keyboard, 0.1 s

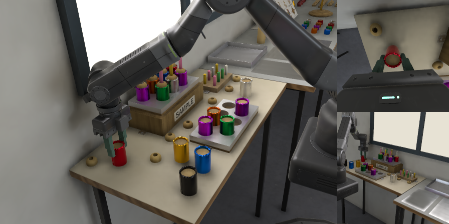R -187 551 758, 0 100 0, 52 0 85, 44. Base. Camera 607, -3 50 86, 100 7 0

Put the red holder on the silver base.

> d1 r13 x5
